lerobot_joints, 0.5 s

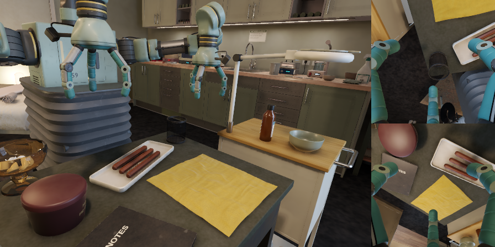R joints 107 31 -84 106 -117 126 110, 450 -121 1019, 3 -2 -100, -23 97 -3, 112, tips 0 -65 147, 54 32 147, -54 32 147. L joints 102 48 -84 105 -125 129 -59, 472 256 982, 0 0 -100, 32 -95 0, 111, tips 0 66 147, 54 -32 147, -54 -31 147. Torso joints 272. Base. Camera 941 -354 1114, -63 71 -31, 73 68 5
{"right_j1.pos": 107.5, "right_j2.pos": 30.5, "right_j3.pos": -83.7, "right_j4.pos": 106.0, "right_j5.pos": -117.5, "right_j6.pos": 125.9, "right_j7.pos": 110.1, "right_grip.pos": 79, "right_thumb_x.pos": 0.0, "right_thumb_y.pos": -65.4, "right_thumb_z.pos": 146.7, "right_index_x.pos": 54.5, "right_index_y.pos": 31.6, "right_index_z.pos": 146.8, "right_middle_x.pos": -54.5, "right_middle_y.pos": 31.6, "right_middle_z.pos": 146.8, "left_j1.pos": 101.7, "left_j2.pos": 48.2, "left_j3.pos": -83.6, "left_j4.pos": 104.6, "left_j5.pos": -124.6, "left_j6.pos": 128.6, "left_j7.pos": -59.1, "left_grip.pos": 78, "left_thumb_x.pos": 0.0, "left_thumb_y.pos": 65.5, "left_thumb_z.pos": 147.0, "left_index_x.pos": 54.2, "left_index_y.pos": -31.6, "left_index_z.pos": 146.9, "left_middle_x.pos": -54.2, "left_middle_y.pos": -31.2, "left_middle_z.pos": 146.9, "t1.pos": 272.4, "forward.pos": 0.0, "left.pos": 0.0, "turn_left.pos": 0.0}

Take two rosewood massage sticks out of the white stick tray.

{"right_j1.pos": 105.2, "right_j2.pos": 32.2, "right_j3.pos": -90.1, "right_j4.pos": 108.3, "right_j5.pos": -120.3, "right_j6.pos": 116.0, "right_j7.pos": 84.5, "right_grip.pos": 55, "right_thumb_x.pos": 0.0, "right_thumb_y.pos": -51.6, "right_thumb_z.pos": 146.7, "right_index_x.pos": 38.9, "right_index_y.pos": 22.3, "right_index_z.pos": 146.8, "right_middle_x.pos": -38.9, "right_middle_y.pos": 22.3, "right_middle_z.pos": 146.8, "left_j1.pos": 87.8, "left_j2.pos": 35.9, "left_j3.pos": -73.2, "left_j4.pos": 113.4, "left_j5.pos": -134.2, "left_j6.pos": 132.7, "left_j7.pos": -1.9, "left_grip.pos": 55, "left_thumb_x.pos": 0.0, "left_thumb_y.pos": 52.0, "left_thumb_z.pos": 147.0, "left_index_x.pos": 38.8, "left_index_y.pos": -22.1, "left_index_z.pos": 146.9, "left_middle_x.pos": -38.5, "left_middle_y.pos": -22.1, "left_middle_z.pos": 146.9, "t1.pos": 272.7, "forward.pos": 0.0, "left.pos": 0.0, "turn_left.pos": 0.0}
